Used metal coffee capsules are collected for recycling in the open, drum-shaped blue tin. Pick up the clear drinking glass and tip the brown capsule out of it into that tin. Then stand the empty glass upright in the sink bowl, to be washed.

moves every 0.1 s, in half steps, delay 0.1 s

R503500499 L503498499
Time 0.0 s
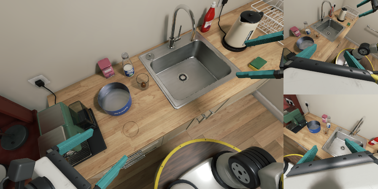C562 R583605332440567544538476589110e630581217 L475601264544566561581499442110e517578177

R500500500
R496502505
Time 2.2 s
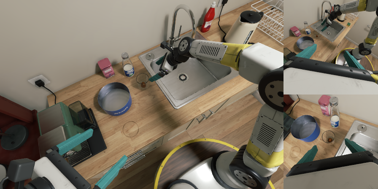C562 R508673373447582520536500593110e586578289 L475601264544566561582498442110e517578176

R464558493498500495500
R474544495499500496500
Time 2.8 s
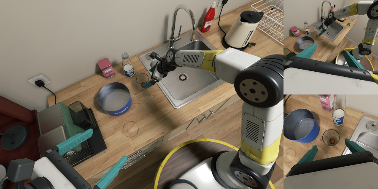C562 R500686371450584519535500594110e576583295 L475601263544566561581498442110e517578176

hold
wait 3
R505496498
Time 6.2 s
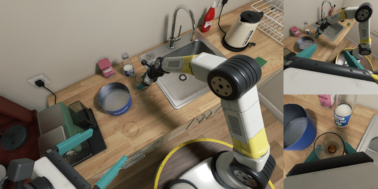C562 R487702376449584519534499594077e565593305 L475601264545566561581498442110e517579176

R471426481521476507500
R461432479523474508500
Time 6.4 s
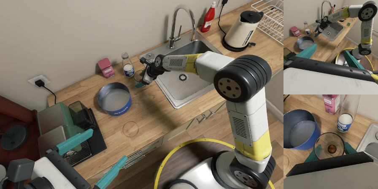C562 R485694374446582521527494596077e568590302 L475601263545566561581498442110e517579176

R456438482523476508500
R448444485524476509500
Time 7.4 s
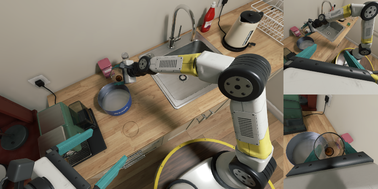C562 R451670367425561527489448585077e569591304 L475601263544566561581498442110e517578176

R424524494528484506500
R434526493525486507500
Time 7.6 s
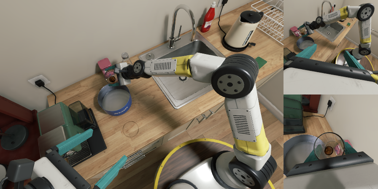C562 R442672367422556528484439578077e566596309 L475601263544566561581498442110e517579176

R446524491519488505500
R465516496513494505500
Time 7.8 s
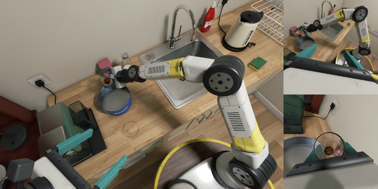C562 R434675366419552529481432571077e562602314 L474601263544566561581498442110e517579176

R479510494508496503500
R492502497504498501500
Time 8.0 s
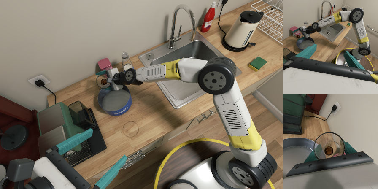C562 R430677366418549529481428566077e560606317 L475601264545566561581498442110e517579176

hold
R503498497
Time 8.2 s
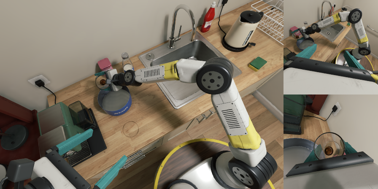C562 R428678365417548529480427565077e560608318 L475601263545566561581498442110e517579176

hold
R503498499502500501500
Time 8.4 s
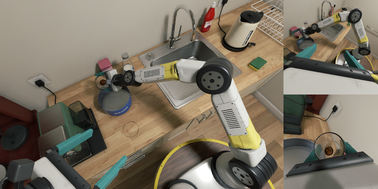C562 R428678365417548529480427565077e560608318 L475601263545566561581498442110e517579176

R503496499506498502500
R503496499510496502500
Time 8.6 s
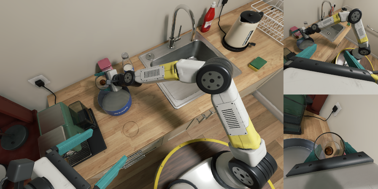C562 R428678365417548530480426564077e560608318 L475601263545566561581498442110e517579176

R504494499516492504500
R501492496524488504500
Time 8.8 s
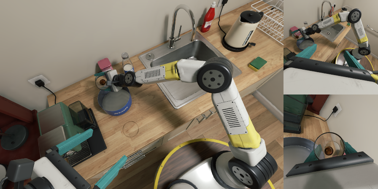C562 R428678365416546530479423560077e561609320 L475601263545566561581498442110e517579176

R503492499530488506500
R501488496531486507500
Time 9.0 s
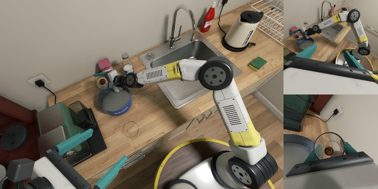C562 R428678365414541531478417551077e563611323 L475601264545566561581498442110e517579176

R504488495532486505500
R504488495534488506500
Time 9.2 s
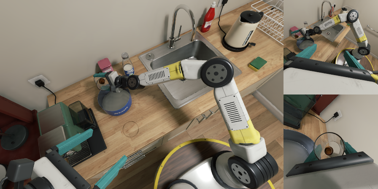C562 R428677365412536531478411539077e566615327 L475601264545566561581498442110e517579176

R503488492534490506500
R504486495534490506500
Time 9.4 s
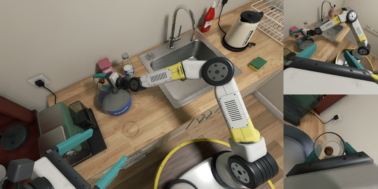C562 R428676364410530531478406526077e568618330 L475601263545566561581498442110e517579176

R505486491536492507500
R508486490536492507500
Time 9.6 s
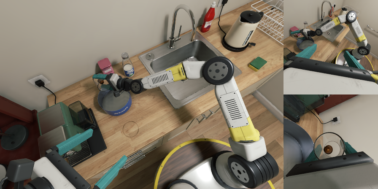C562 R428674364408524532479403512077e570621332 L475601263545566561581498442110e517579176

R509486488534494506500
R510484491534494506500
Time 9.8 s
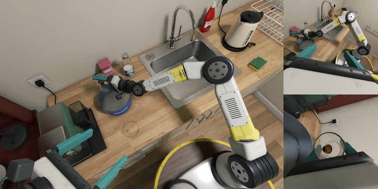C562 R429673363407517532481402498077e571623334 L475601263545566561581498442110e517579176

R509484486536494507500
R511484487536496507500
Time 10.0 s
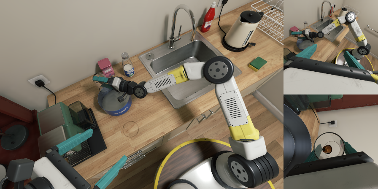C562 R430672361406511532484403485077e572624335 L475601263545566561581498442110e517579176

R512486485535498504500
R512484485537500505500
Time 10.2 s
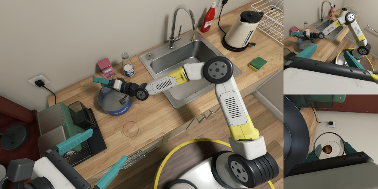C562 R431670360405504532486405471077e572625336 L475601263545566561581498442110e517579176

R512484485536500507500
R514484486534500506500
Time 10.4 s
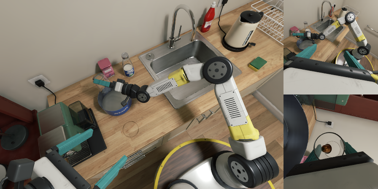C562 R432669358405498532488410458077e572625335 L475601263545566561581498442110e517579176

R514486486532500505500
R511484487532502505500
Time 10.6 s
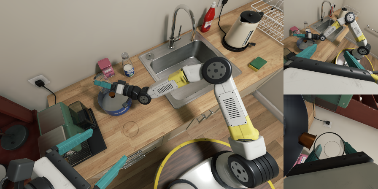C562 R433667357405492531489416447077e572625335 L475601264545566561581498442110e517579176

R510488489528502504500
R510488491522502504500
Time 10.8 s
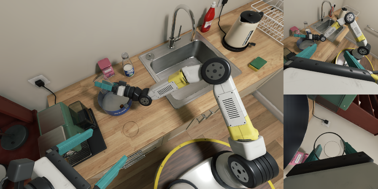C562 R434666356406487531490422438077e571625335 L475601263545566561581498442110e517579176

R509490493518502504500
R508492495514502503500
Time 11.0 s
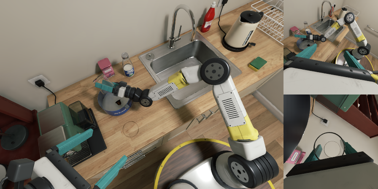C562 R435665355406483530491427432077e570625335 L475601263545566561581498442110e517579176

R506494496510502502500
R504494495506502502500
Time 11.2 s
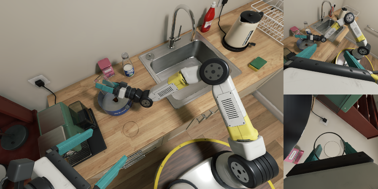C562 R435665354406481530491431428077e570625335 L475601263545566561581498442110e517579176

R503496497
hold
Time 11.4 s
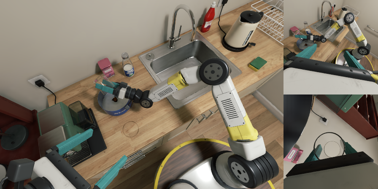C562 R435665354407480530491432428077e569625335 L475601263545566561581498442110e517579176

hold
R512494502496500499500
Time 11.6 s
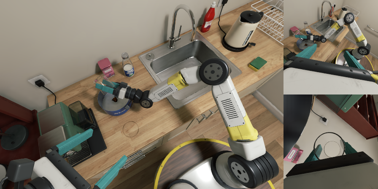C562 R435665354407480530491432428077e569625335 L475601263545566561581498442110e517579176

R523494506490502498500
R539494514479504499500
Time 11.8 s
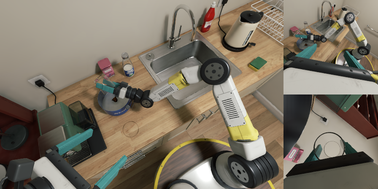C562 R437664355407482531490430429077e570624335 L475601264545566561581498442110e517579176

R554494522471506498500
R564496523469508497500
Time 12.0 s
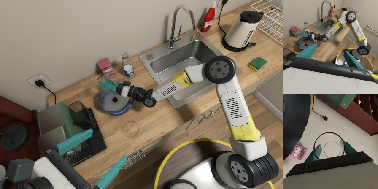C562 R441664357407486535488424436077e574622334 L475601263545566561581498442110e517579176

R566498524467510499500
R566502524465510498500
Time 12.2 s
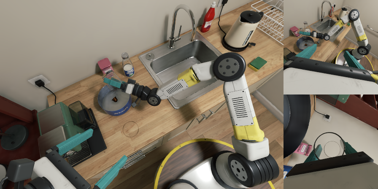C562 R449664359408491539485417447077e580618334 L475601263545566561581498442110e517579176

R566506524464510500500
R564510523466512500500
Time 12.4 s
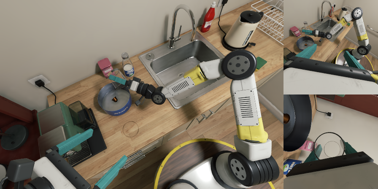C562 R456665362410498543483410460077e586614332 L475601263545566561581498442110e517578176

R562512522466514500500
R560512522465514502500
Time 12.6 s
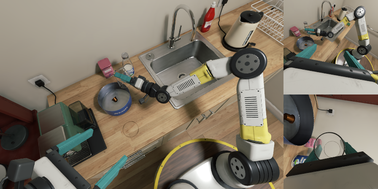C562 R463666365412504548481406473077e591611331 L475601264545566561581498442110e517578176

R560512522467514503500
R560512522467516503500
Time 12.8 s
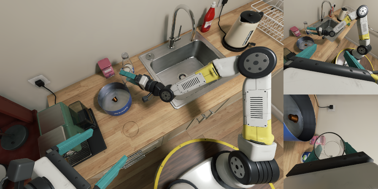C562 R469668367415510552481403488077e596609330 L475601264545566561581498442110e517578176

R559512519466516505500
R559514519468518506500
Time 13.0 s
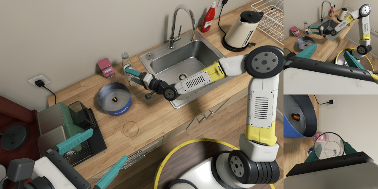C562 R476670370418516555482402502077e601606328 L475601264545566561581498442110e517578176

R556514520468518506500
R556514520468518506500
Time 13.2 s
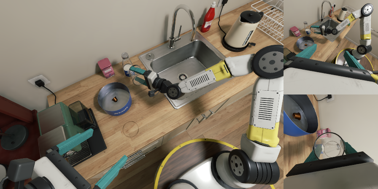C562 R482672372422522558484402515077e604604326 L475601264545566561581498442110e517578176

R557514519468518506500
R555512518470520506500
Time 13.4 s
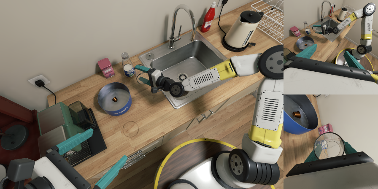C562 R488674375425528560488405529077e608602324 L475601264545566561581498442110e517578176

R555512518470522506500
R555514518471522509500
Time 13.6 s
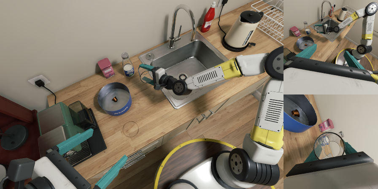C562 R494675377429533562493409540077e611600322 L475601264545566561581498442110e517578176

R555514518471522509500
R555514518472522507500
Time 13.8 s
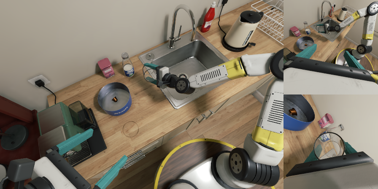C562 R500677379434538564500414551077e613598320 L475601264545566561581498442110e517578176

R556514516472524507500
R558514517473524509500
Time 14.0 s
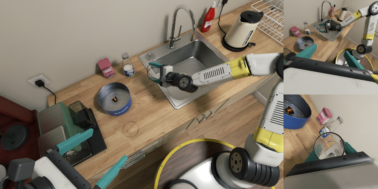C562 R506679381438544565507420560077e615597317 L475601264545566561581498442110e517578177

R557514519473524509500
R555516518473524509500
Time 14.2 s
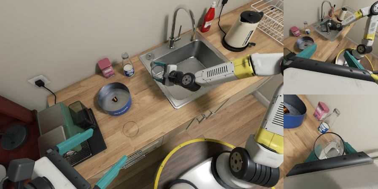C562 R512681383442549566516428567077e617595315 L475601264545566561581498442110e517578177

R554516515475526510500
R556518516476526508500
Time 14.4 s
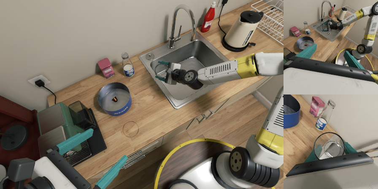C562 R518683385447553566525436572077e619594313 L475601264545566561581498442110e517578177

R556520516476526508500
R551518516477528511500
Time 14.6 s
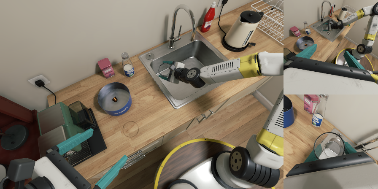C562 R524685387452558565534444575077e619592311 L475601264545566561581498442110e517578177

R548520515477528511500
R546522513478528509500
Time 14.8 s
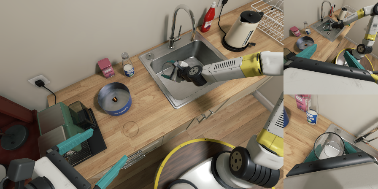C562 R530688389456562565545452576077e620592310 L475601264544566561581498442110e517578177

R545522512478528509500
R540522512478530509500
